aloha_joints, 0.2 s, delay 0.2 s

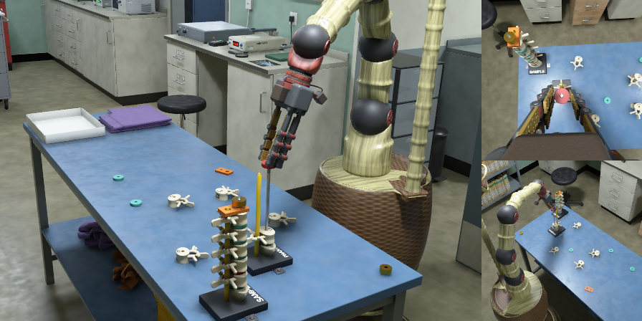R joints -45 0 23 87 -14 52 37, 505 401 282, 34 8 -94, 26 -97 1, 35. Torso joints 110. Base. Camera 923 1625 749, -25 -90 -35, -96 26 2
[-0.783, 0.007, 0.403, 1.525, -0.238, 0.903, 0.642, 0.26, 0.110, 0.000, 0.000, 0.000]

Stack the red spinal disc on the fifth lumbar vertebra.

[-0.787, 0.003, 0.436, 1.557, -0.261, 0.836, 0.672, 0.17, 0.110, 0.000, 0.000, 0.000]
